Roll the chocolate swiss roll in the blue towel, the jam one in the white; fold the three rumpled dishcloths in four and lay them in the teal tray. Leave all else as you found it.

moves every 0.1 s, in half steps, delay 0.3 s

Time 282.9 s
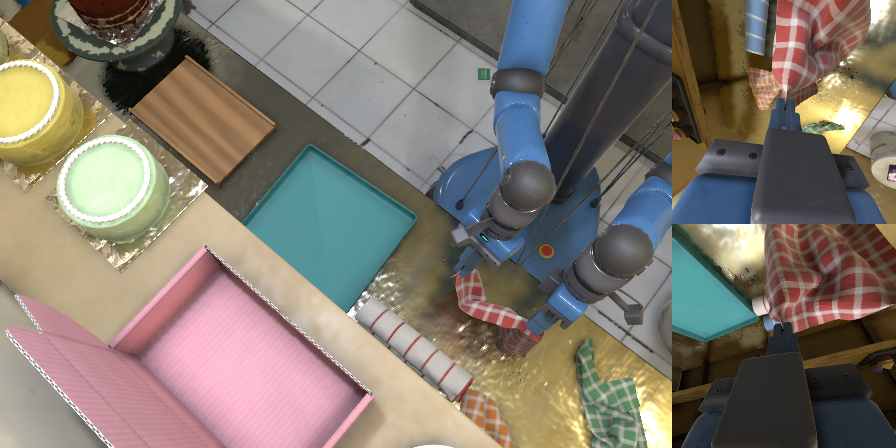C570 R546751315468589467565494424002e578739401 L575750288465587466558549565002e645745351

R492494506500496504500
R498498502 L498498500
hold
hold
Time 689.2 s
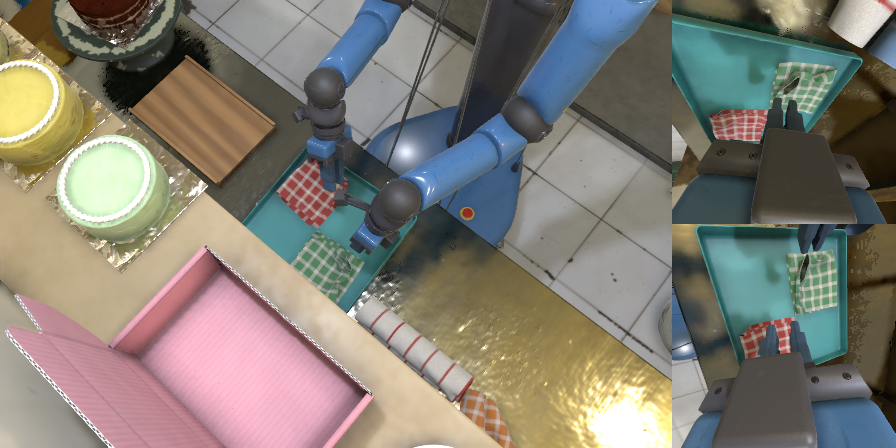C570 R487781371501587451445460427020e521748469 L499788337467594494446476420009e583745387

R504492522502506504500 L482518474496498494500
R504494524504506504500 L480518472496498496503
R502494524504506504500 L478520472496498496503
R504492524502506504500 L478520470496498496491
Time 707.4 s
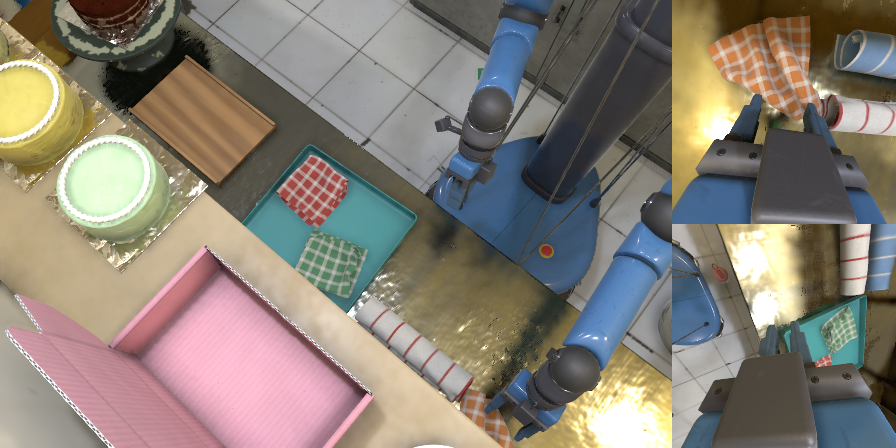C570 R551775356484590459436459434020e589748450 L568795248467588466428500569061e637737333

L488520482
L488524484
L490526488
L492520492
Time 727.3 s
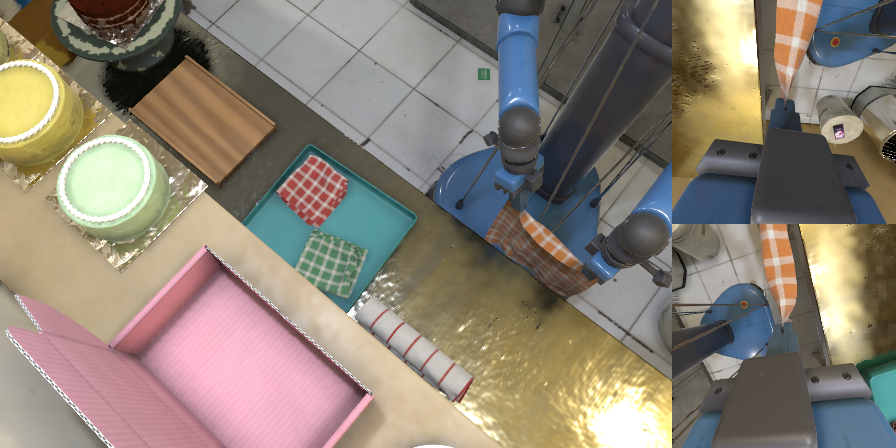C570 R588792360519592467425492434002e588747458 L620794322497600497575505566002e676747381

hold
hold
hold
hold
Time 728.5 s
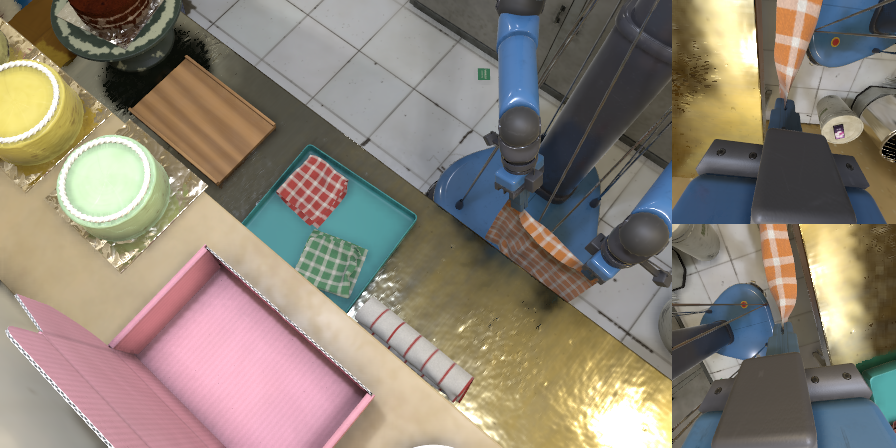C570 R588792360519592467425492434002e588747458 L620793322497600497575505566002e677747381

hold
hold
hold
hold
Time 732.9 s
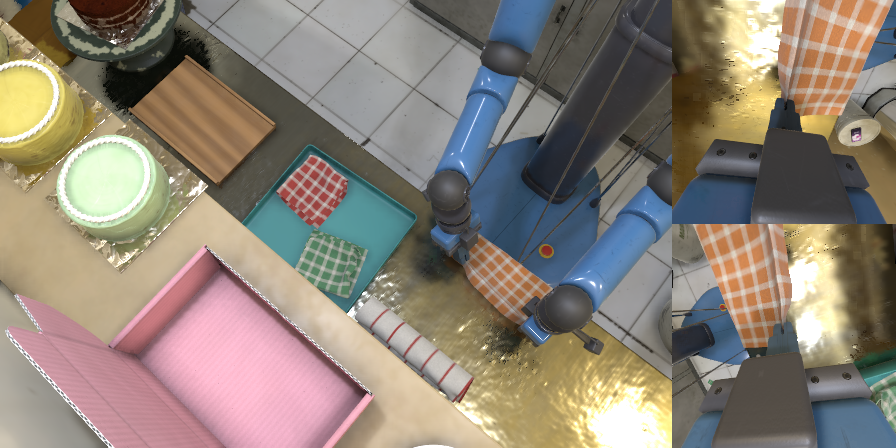C570 R555799332522593469425496434002e577746423 L588800294500600500575500566002e646745351

R472476474498500502500 L472476474
R470476476498500504500 L472474474498500502500
R472474476498500504500 L472474476496500504500
R472472476 L474474476
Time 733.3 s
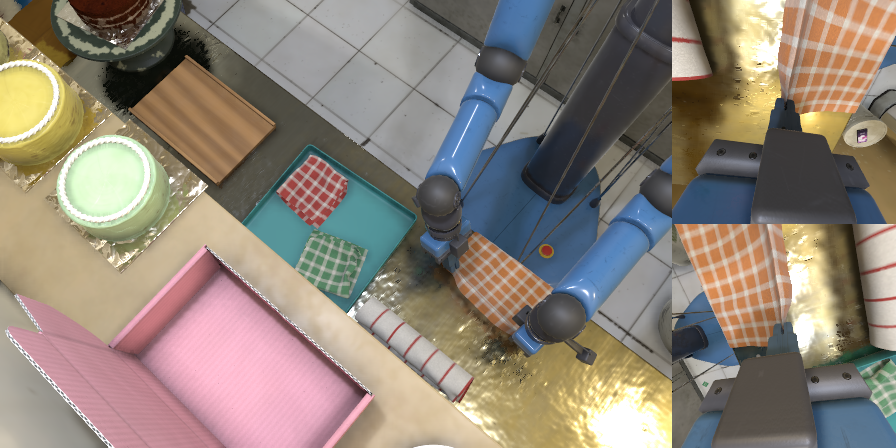C570 R548794327520592467425493435002e573744418 L581795288497600498575503566002e641743346

R476474478498500502500 L476474478498500502500
R478478482496500502500 L478478480498500502500
R482482486498500502500 L484482486498500502500
R488486490500500502500 L490486490
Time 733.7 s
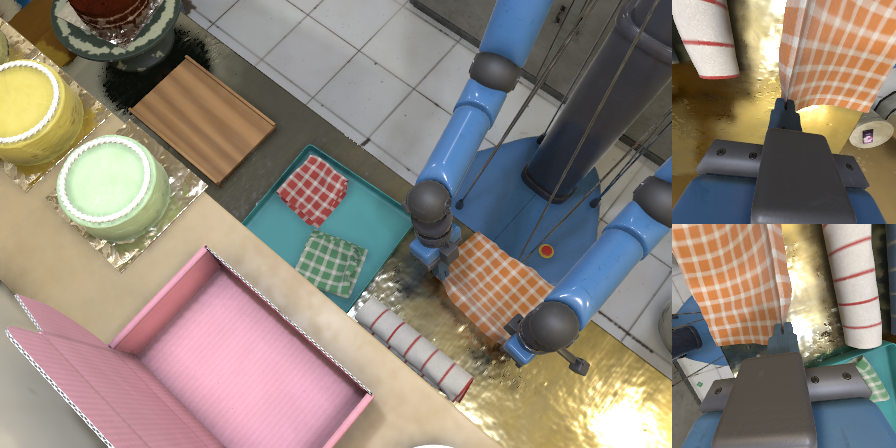C570 R542788321518592466425491435002e569742412 L575790283495600496575506566002e636740341

L494492496
hold
R500498500
R500498500 L502500500
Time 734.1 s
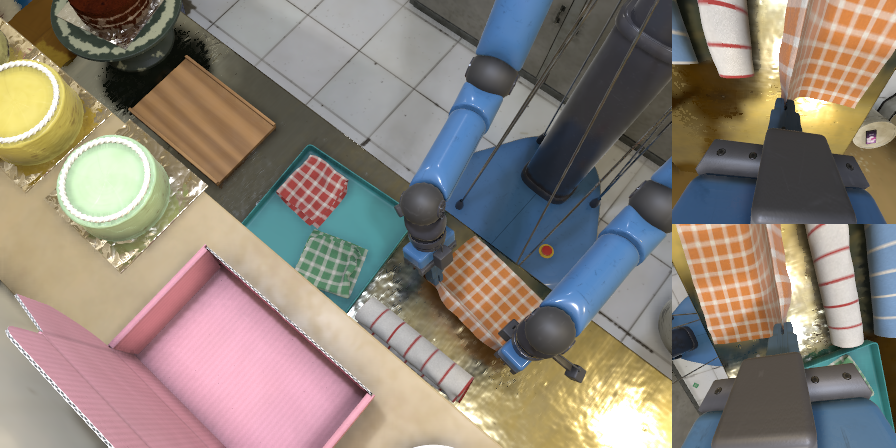C570 R538785318517592465425489435002e567740409 L572786280494600495575508566002e633738338

hold
hold
hold
hold
L502500500
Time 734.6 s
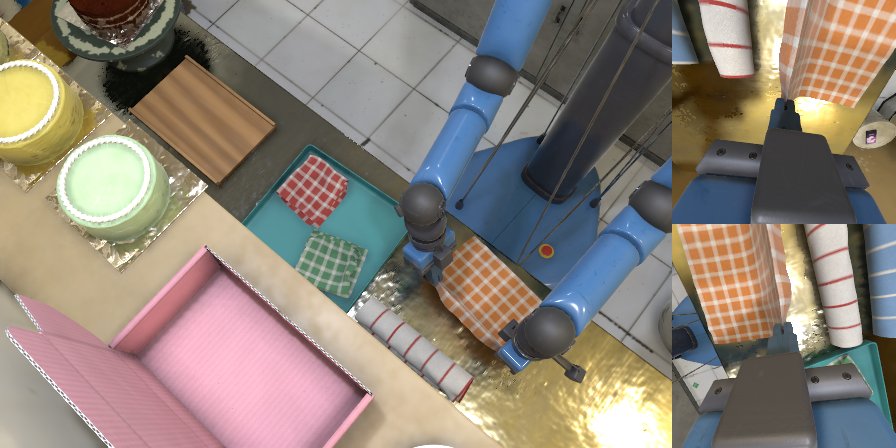C570 R538785318517592465425489435002e567740408 L572786280494600495575508566002e632738338

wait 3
R506504504 L506502502
R514510508 L512508506
R520514514 L520512512498502502500
R524516516 L526516516
R528518518500502500500 L526516518498500502500
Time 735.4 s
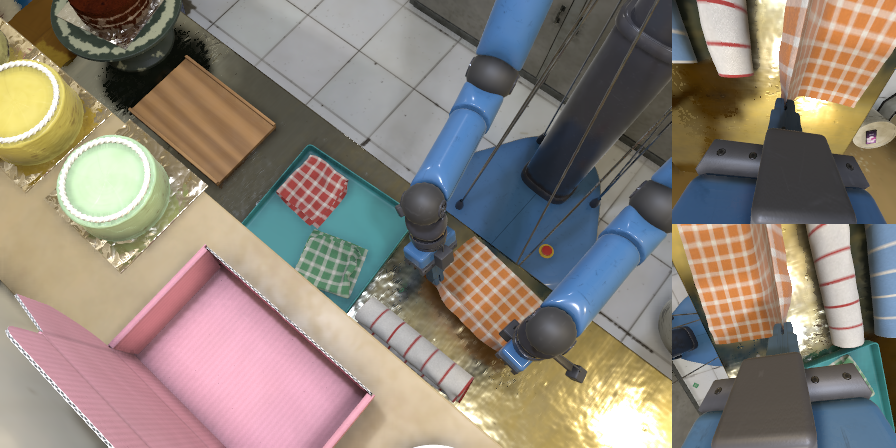C570 R539786319517592465425489435002e567740409 L573787280494600495575508566002e633738338

R528516518 L524514518496500504500
R526514520498500502500 L524514518496500504500
R524514522 L526514520496500504500
R524514522496500504500 L526514522496500504500
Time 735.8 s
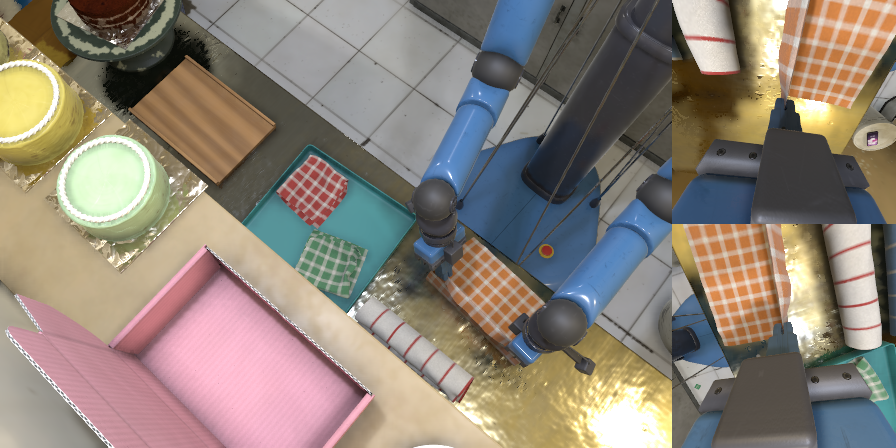C570 R545789322516592465425489435002e571742413 L578790284492599493575510565002e638741342

R524512522494500506500 L524512522494500506500
R524514522494500506500 L522512520494500506500
R522516520496500504500 L524516520496500504500
R520518518498500504500 L522520518
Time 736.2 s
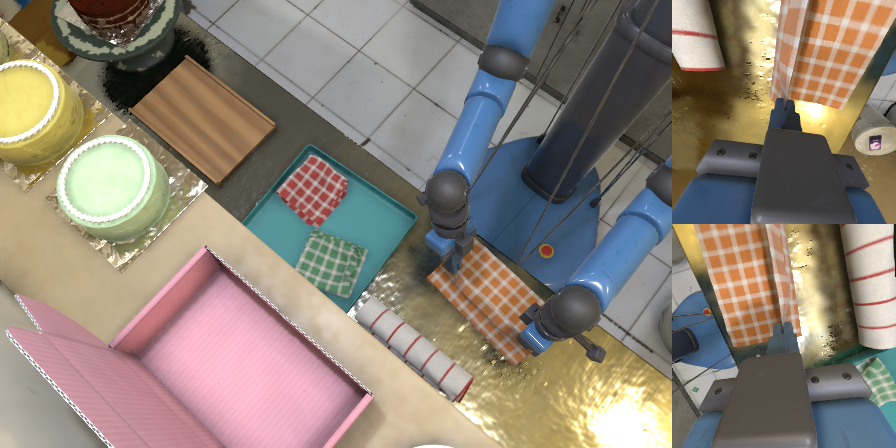C570 R550793327514592463425485435002e575745420 L583793288489599490575515565002e645745349

R520522518 L520522516498500502500
R518526516498500502500 L518524516
R518528516 L518528516
R516528516 L516528514
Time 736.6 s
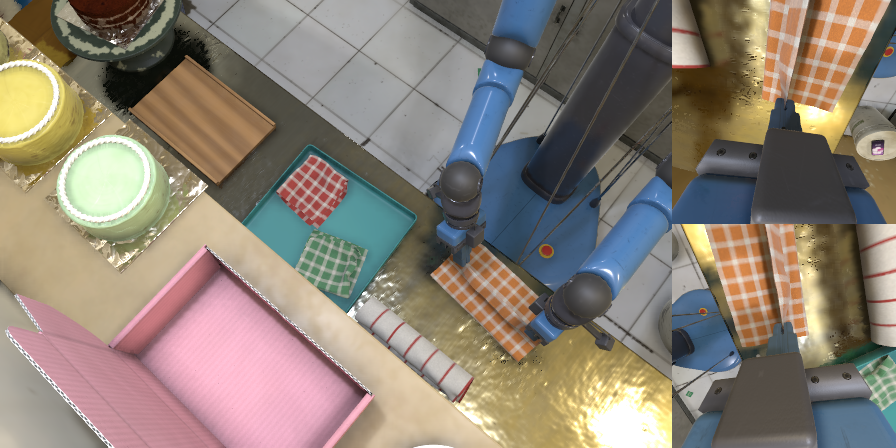C570 R555796331511591460426481436002e579747427 L588797292486598488574519565002e652747356

R516528514 L516530514
R514528512502500498500 L514528512502500498500
R510526510504500496500 L512526510
R508520508 L508520506502502498500
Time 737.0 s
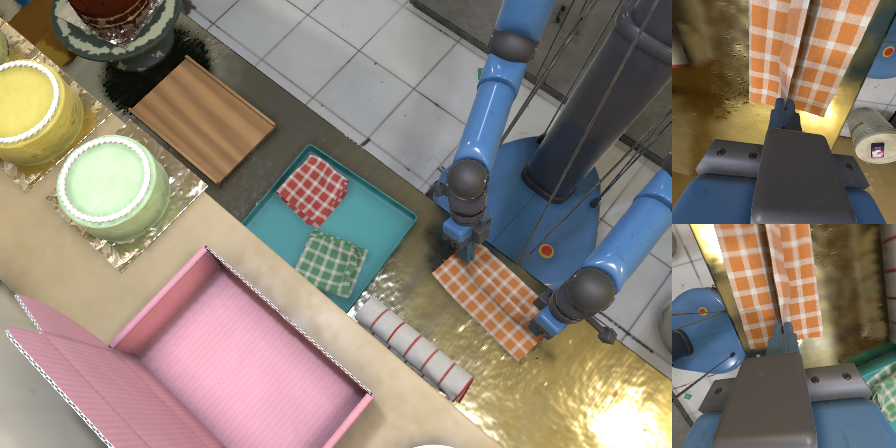C570 R559802334510591459426480436002e582748432 L592803295485598487574520564002e656748360

R506514506502500498500 L506514504502502498500
L504506502
R500502500
hold
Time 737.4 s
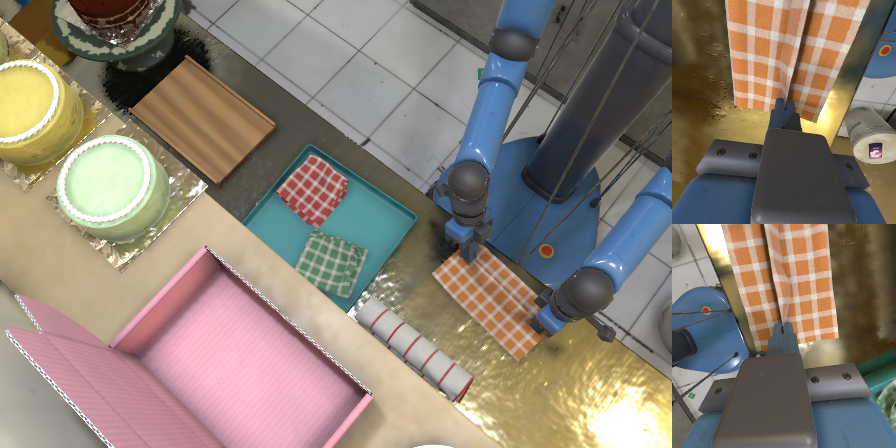C570 R561808336512591461425483436002e582748434 L594809297487599489575517564002e658748362

hold
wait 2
L498500500
L498498500
hold
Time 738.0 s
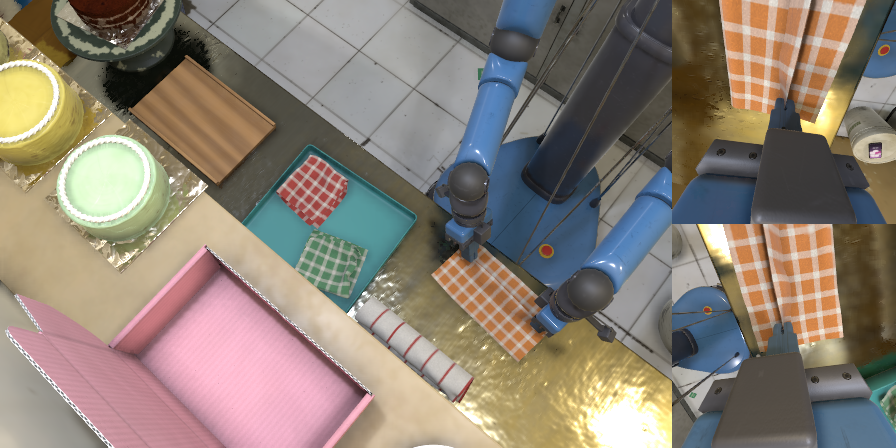C570 R561808336513591461425483436002e582748433 L595809298487599489575517564002e658748362

hold
hold
R500500502500500500518 L500500500500500500518
hold
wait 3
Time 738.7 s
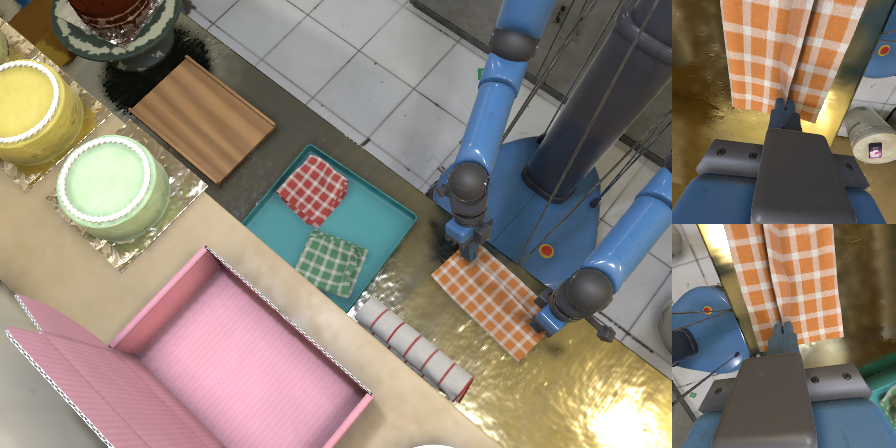C570 R562808336513591461425483436002e582748434 L594809298487599489575517564002e658748361

hold
hold
hold
hold
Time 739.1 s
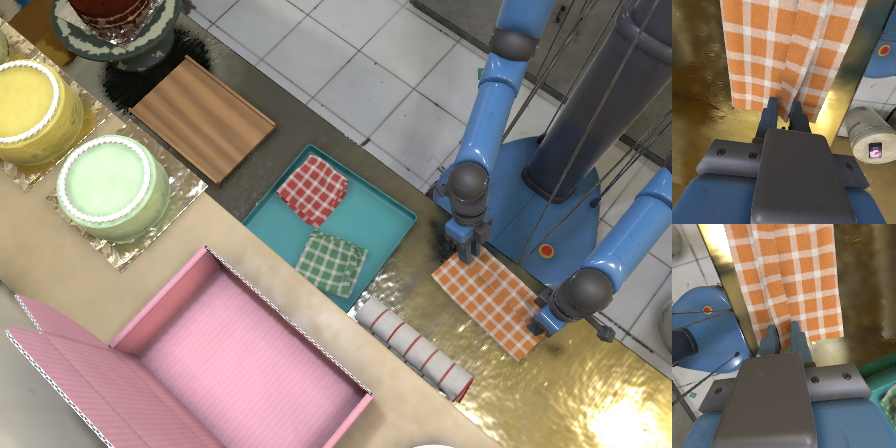C570 R561808337513591461425483436020e582748434 L594809298487599489575517564020e657748361

R504498502 L504500504
R510498508 L510500508
R514498514502500500500 L514498512502498498500
R516498516504500500500 L518496516502498496500
R516492514506500500500 L518492516504500496500
R516488514510500498500 L514488514504500496500
R510482508512500498500 L508482508504500494500
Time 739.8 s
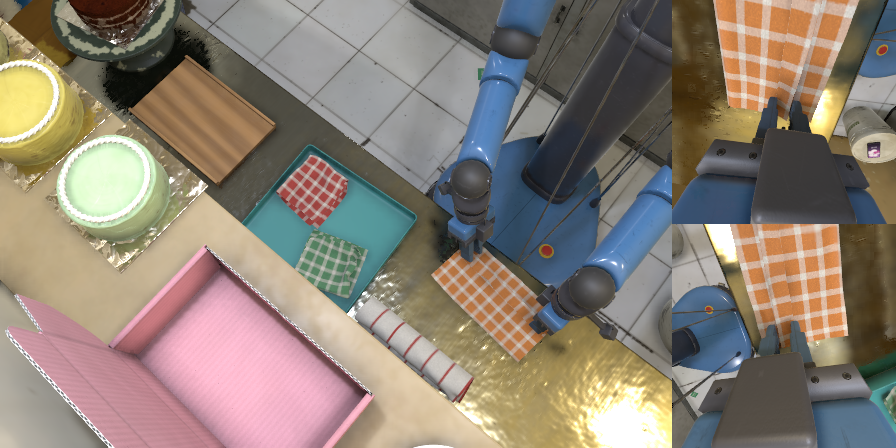C570 R563808338513592462425484436020e583748435 L596809299488599490574516565020e659748363

R504476502512500500495 L504476504506500494495
R498472496512500500500 L496472496506498494500
R492472492514500498489 L490472490506498492489
R484476486514500498500 L484478486508500492500
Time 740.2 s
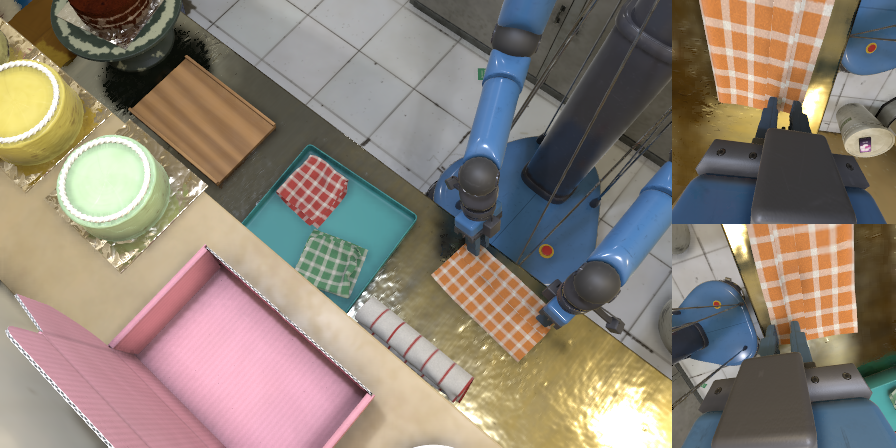C570 R566805341513594468425488435020e583748435 L599806302491599492575512565020e660748364

R478484480512500500489 L480484482508500494491
R476492478512500500500 L476490478506498494500
R476496478510500500500 L476496478504498494500
R480500482506500500500 L480502482502500496500
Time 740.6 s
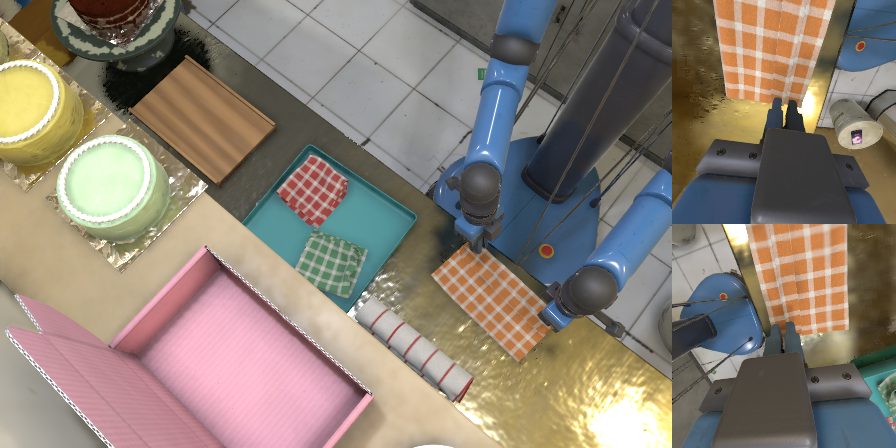C570 R565800339514596477425495434008e581747428 L597801300497600497575505566009e655748359

R486504488 L486504488
R492504494 L492502494
hold
hold
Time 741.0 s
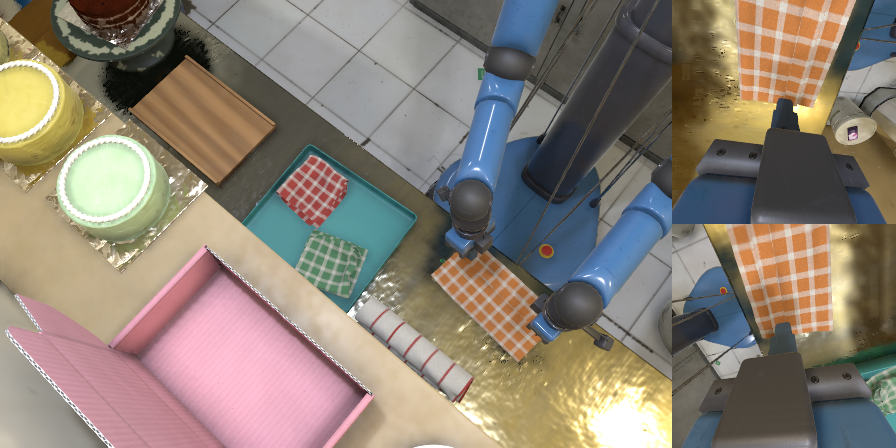C570 R560799335514598485425500434000e578745419 L592800296501600500574499567000e648746352

hold
hold
R500504496506500504500 L496504502
R500510494510500508500 L492508504
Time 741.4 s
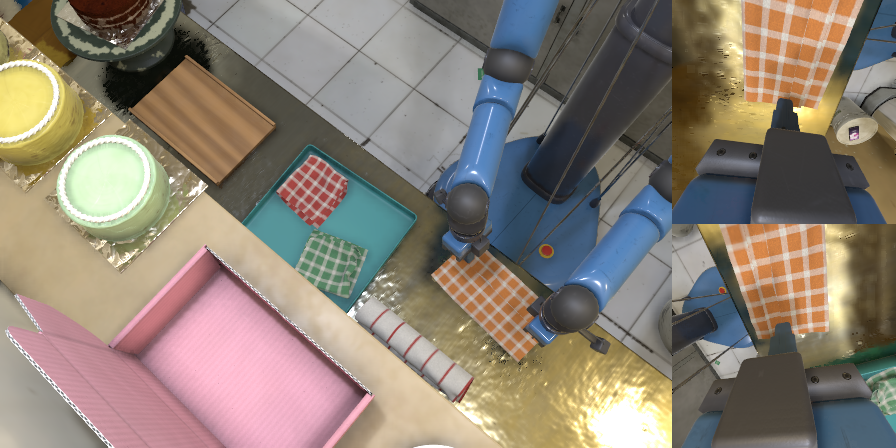C570 R559799334514598485425500434000e577745418 L591800295501600500574499567000e647746351

R502514490514500512500 L488514506
R502516488516500516500 L488516508
R502520490514500514500 L490518506
R502522492510500510500 L492520504
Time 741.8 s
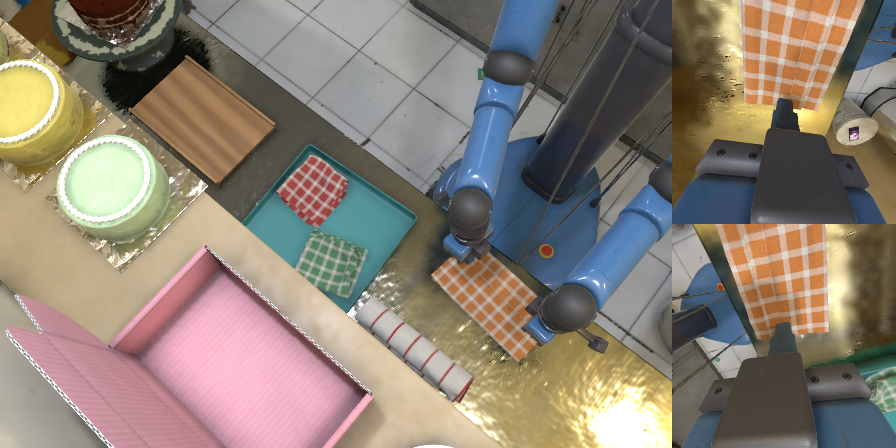C570 R559801333511599488425501434000e577744416 L591801295501600500574499567000e647746351

R502522496506500506500 L494520504
R500522498 L496520504
R500520498 L498520502
R500518500 L498518502
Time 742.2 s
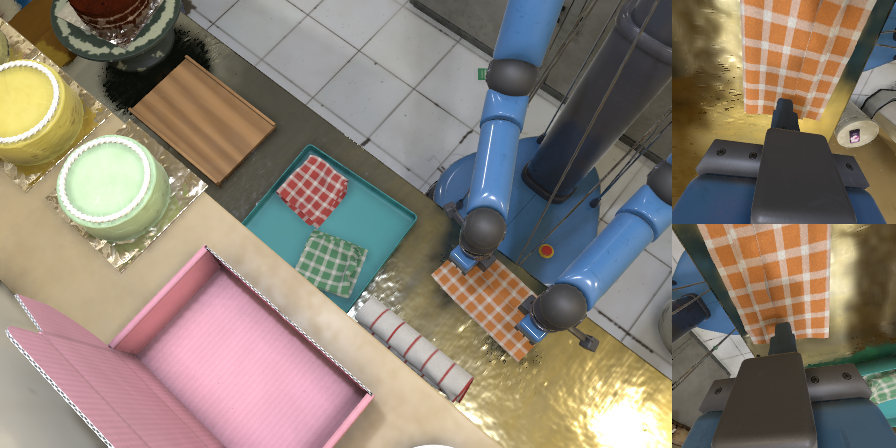C570 R559805331502600499425500434000e577742409 L588805296501600500574499567000e646745351

R502514500 L500516502
R502510500 L500512500
R500504500
R500502500
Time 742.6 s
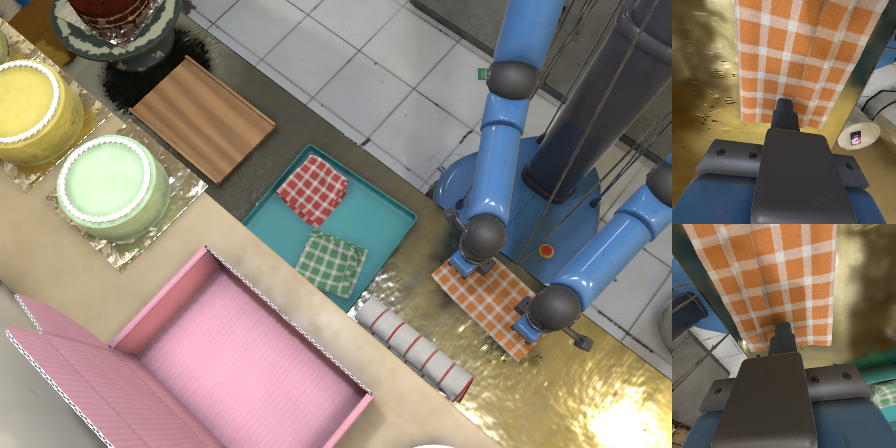C570 R559810330501600500425500434000e577741408 L588810297501600500574499567000e646745351

hold
hold
hold
hold
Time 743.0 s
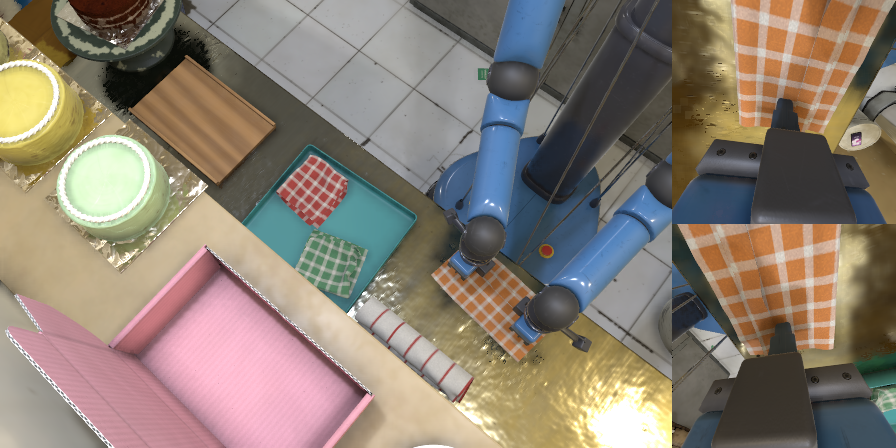C570 R559811330501600500425500434000e577741408 L588811297501600500574499567000e646745351

R500502500 L500502500
L500504500
R500504500 L500504500
hold
R500504500 L500504500
R500506500502500500530 L500504500500500500530
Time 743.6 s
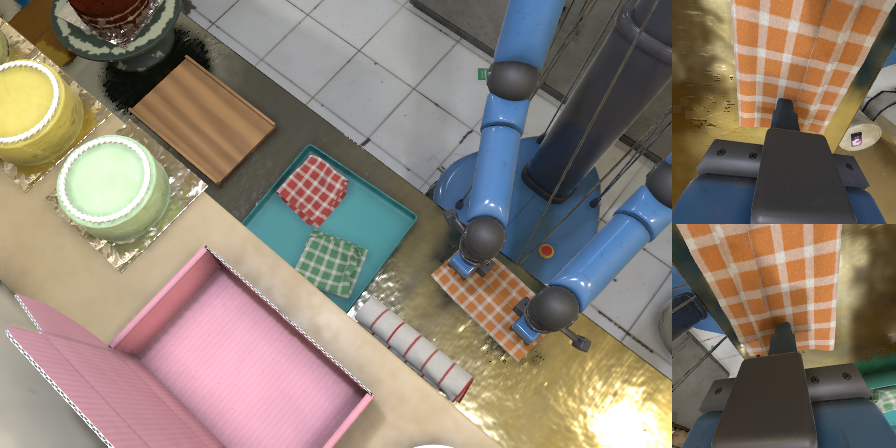C570 R559812330501600500425500434000e577741407 L587812297501600500574499567000e645745351

R500504500
hold
hold
hold
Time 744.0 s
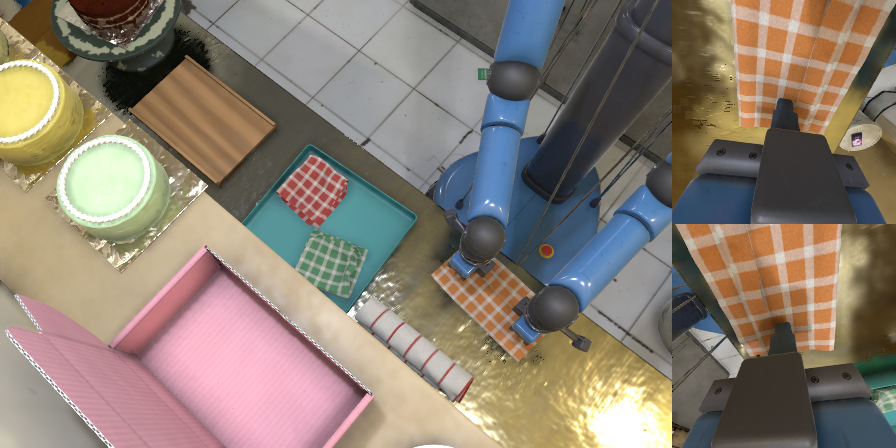C570 R559812330501600500425500434000e577741407 L588812297500600500574500567000e645745351

hold
R500502502 L500502500
R500500502
R500500500500500500530 L500502500502500500530
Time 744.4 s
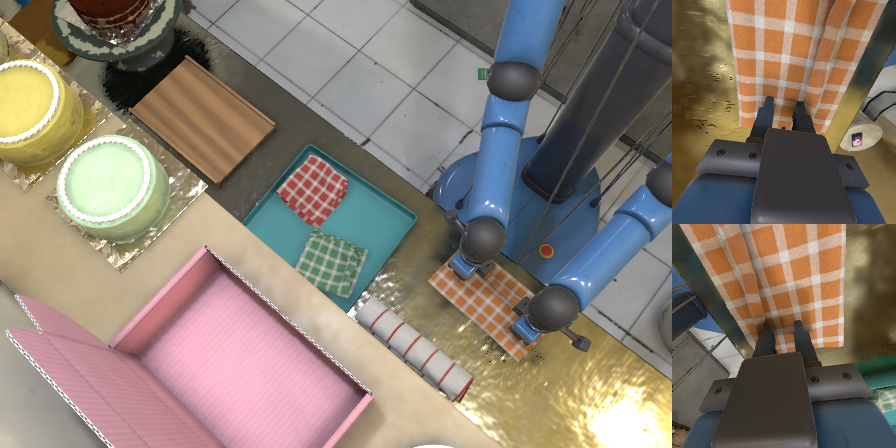C570 R559812330501600500425501434029e577741407 L587812297500600500574500567030e645745351

hold
R500502500 L502504502
R500504500
L500502500
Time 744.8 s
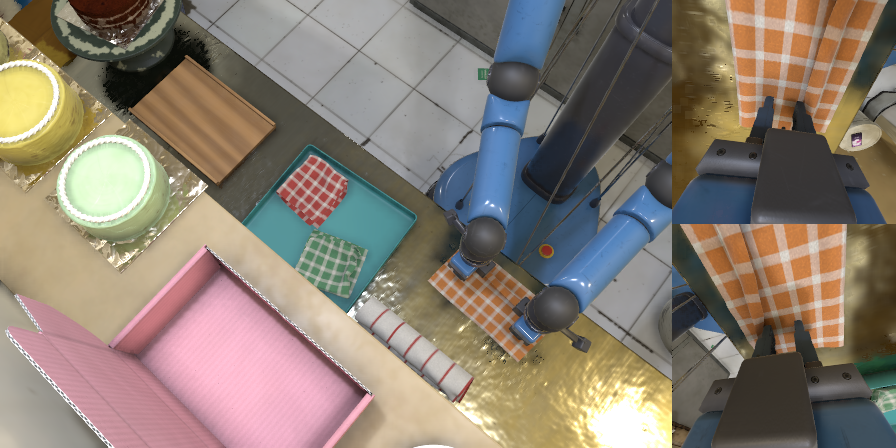C570 R559812330501600500425501434030e577741407 L587812297500600501574499567030e645745351

R500506502
R500504502500500500535 L500504500500500500535
hold
hold
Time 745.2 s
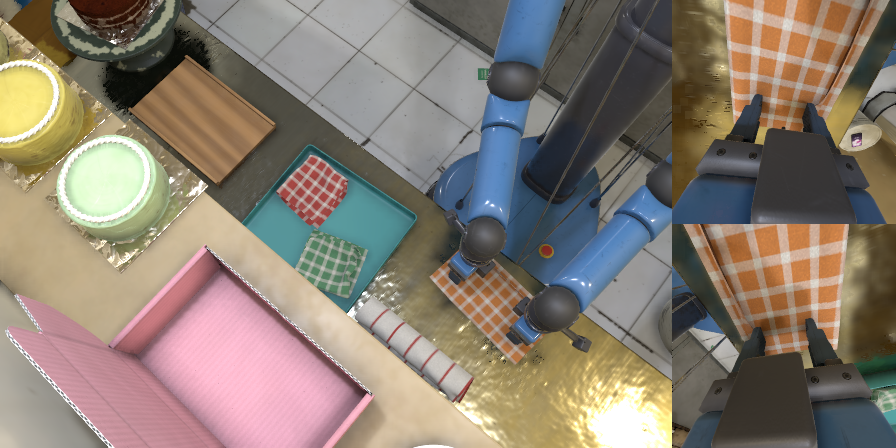C570 R559812330500600500425500434059e577741407 L587812297500600501574499567059e645745351

hold
hold
hold
hold
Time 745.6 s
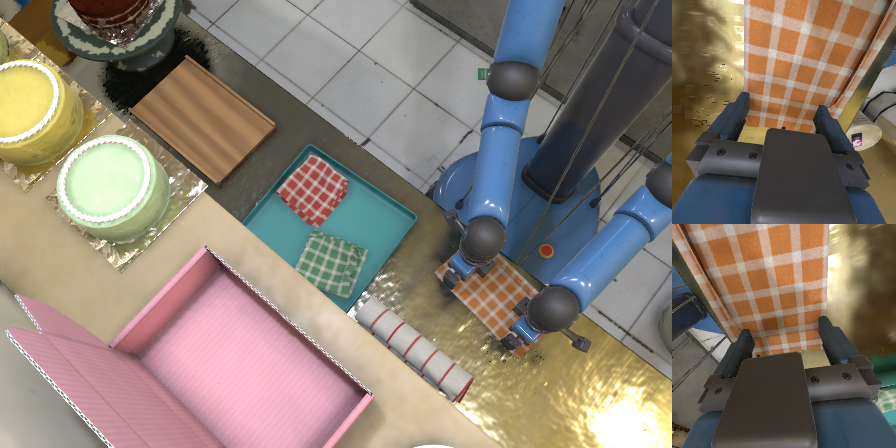C570 R559812330500600500425500434093e577741407 L587812297500600500574500567094e645745351

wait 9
R500498502 L502498502
R500492502 L502492502
R502486502 L502486502
R504486504 L504486504
R508488508 L508488510
R512492512 L510492512
R512496514 L512496512
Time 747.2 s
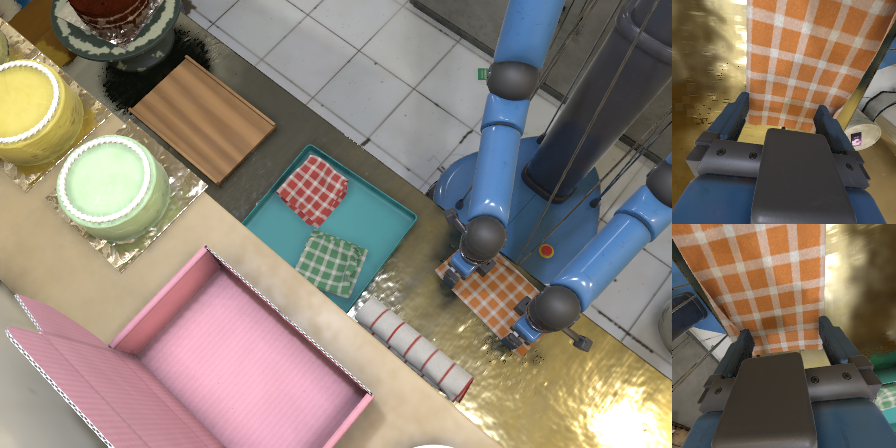C570 R559810331500600500425500434094e577741408 L588810297500600501574500567094e646745351

R512500514 L514498514
R512500512 L514500514
R512502512 L510502512
R508502510 L508502508
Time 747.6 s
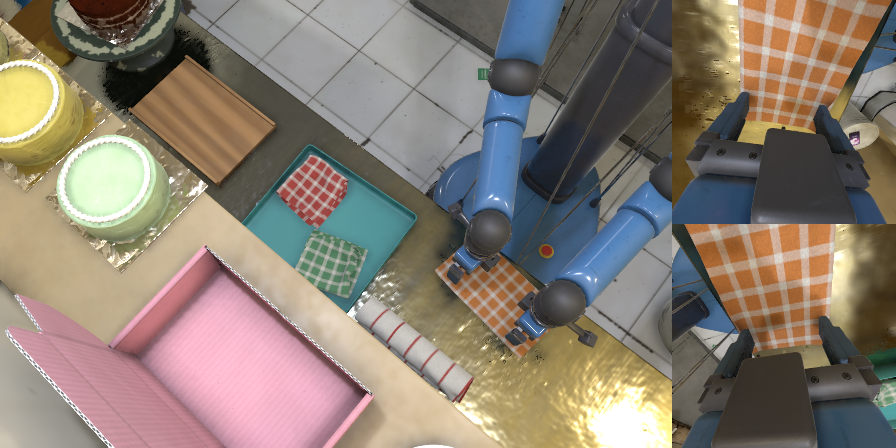C570 R561809333500600500425500434094e579743411 L590808299500600500574500567094e648746353

R506502506 L506502506
L504502504
hold
hold
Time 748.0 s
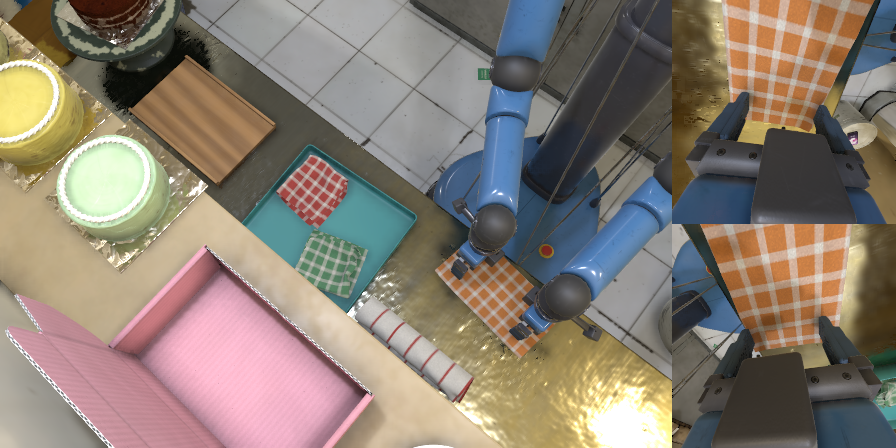C570 R564809335500600500425500434094e580744413 L592809302500600500574500567094e651747356

hold
R498502498 L498502498
R496504496 L496504496
R494506496500498500500 L494506496
R494506496 L496506496
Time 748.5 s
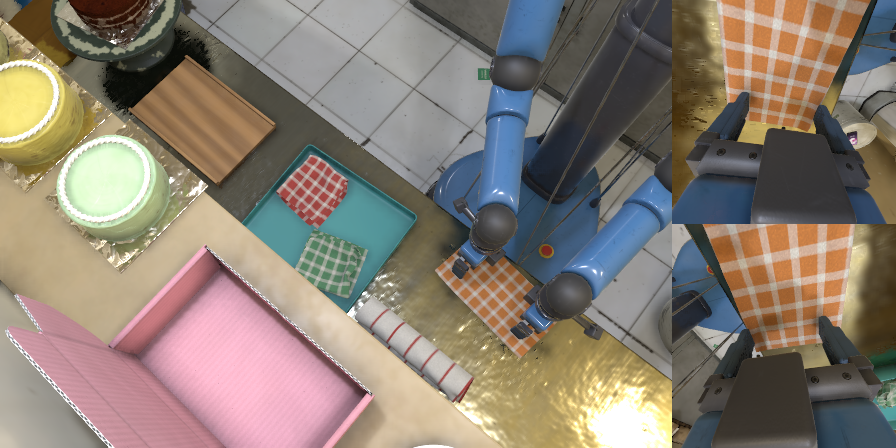C570 R564809336500600500425500434094e580744414 L593809302500600501574500567094e651747356

R496506496 L496506496
R496504496 L496506496
hold
hold
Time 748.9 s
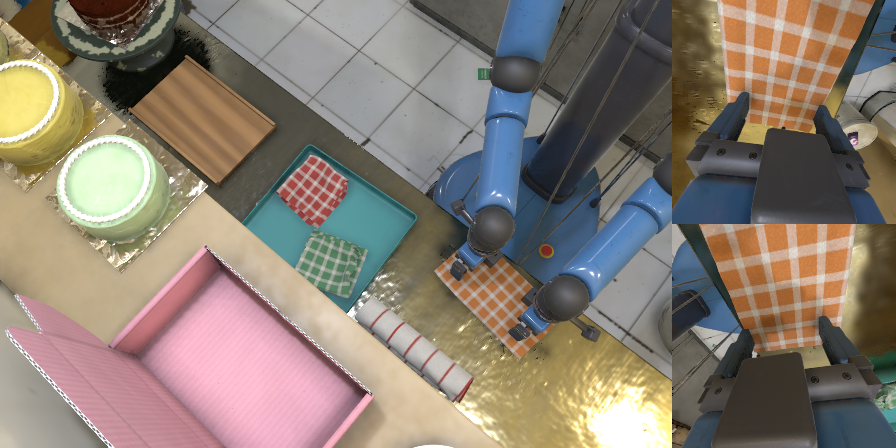C570 R563810335500600500426500433094e579743412 L592810302500600501574499567094e650747355

R500500500
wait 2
R500500500
R500502500 L500500500
hold
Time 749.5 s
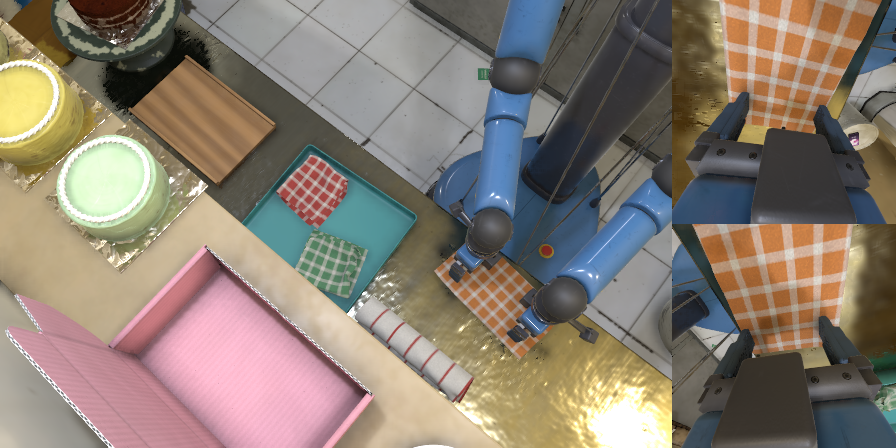C570 R562811334500600500426500433094e579743412 L591811301500600501574500567094e650747355

R500502500 L500502500
R500502500
R500504502
hold
R502502504 L502500502
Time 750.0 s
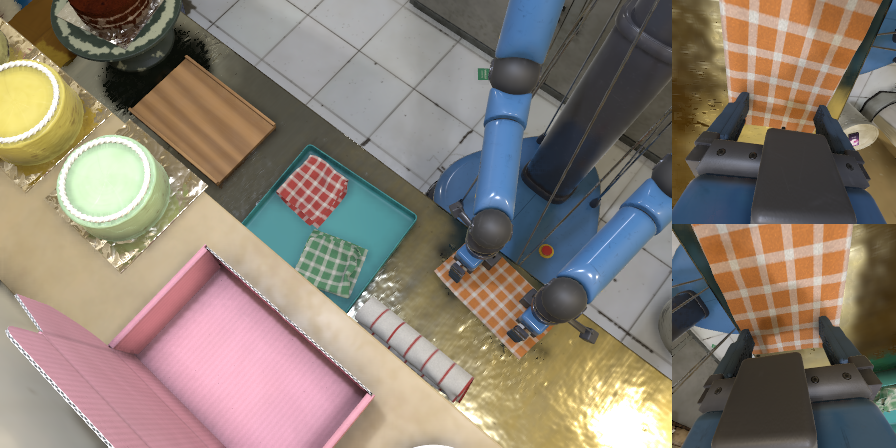C570 R562811334500600500426500433094e579743412 L591811301500600501574500567094e650747355

R506502506 L504502504
R508502510 L508502508
R510502512 L510500510
R512502512 L510500510
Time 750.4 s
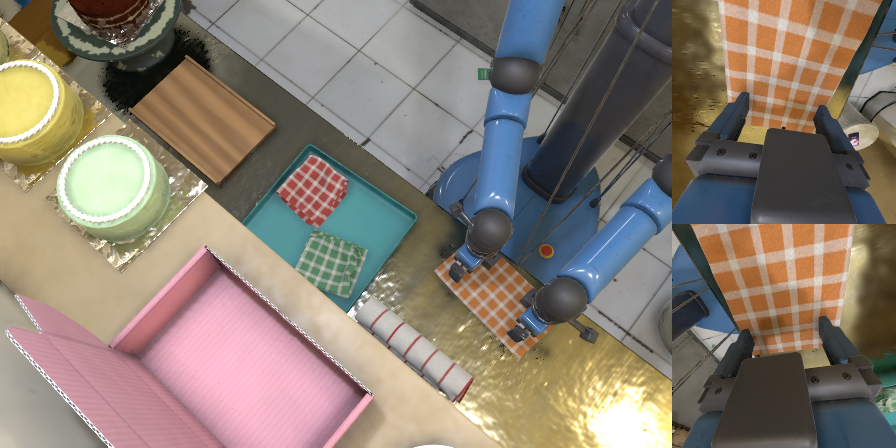C570 R563812334501600500426500433094e579743412 L591811301500600501574500567094e650747355

R512502512 L508502510
R512502512 L508502510
R512504512 L510500510
R510504512 L510502510
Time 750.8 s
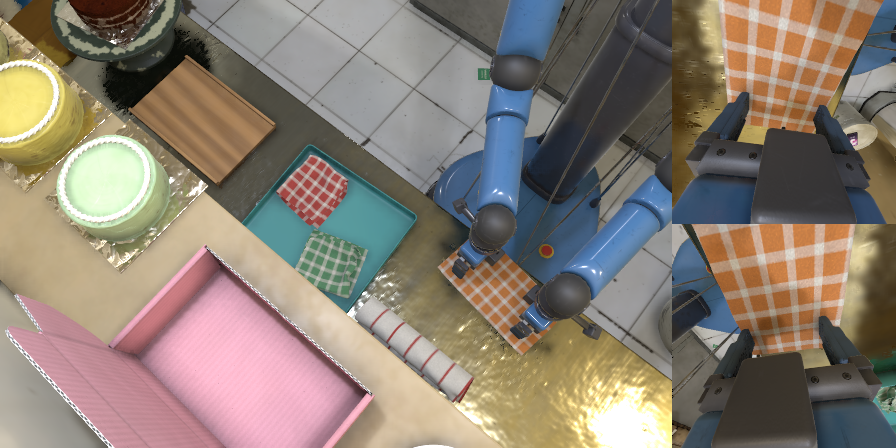C570 R565812337500600500426500433094e580744414 L593812303500600501574500567094e652747357

R508502512 L508502508
R508502510502500500500 L506502506
R506504506 L504502504
hold
